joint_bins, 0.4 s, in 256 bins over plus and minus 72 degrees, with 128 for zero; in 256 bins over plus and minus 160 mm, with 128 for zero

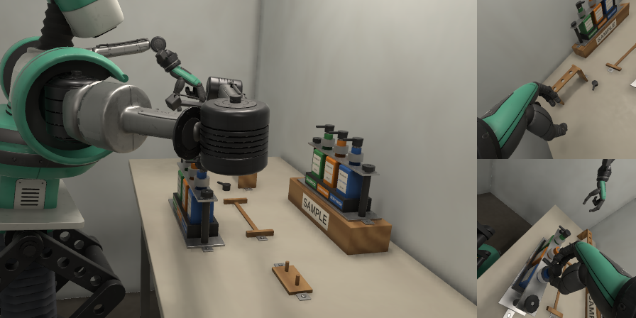R joints 98 62 -86 133 97 -54 -10, 360 -51 979, 4 4 -100, 19 98 5, 14, tips 14 32 124, 23 63 124, 5 61 124, -10 43 56, -22 42 51. L joints 113 85 -93 101 99 -65 -9, 507 389 1031, 0 0 -100, -91 42 0, 45, tips 15 -17 124, 24 -77 125, 6 -77 126, -10 -40 66, -22 -39 59. Torso joints 232. Base. Camera -92 -1017 1293, 48 84 -27, 88 -48 6

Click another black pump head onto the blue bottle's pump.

124 125 131 121 143 124 101 0 128 128 127 128 128 128 128 128 128 128 128 128 128 128 128 128 128 128 128 128 128 128 120 128 128 128 128 128 128 128 128 128 128 128 128 128 128 128 128 128 128 128
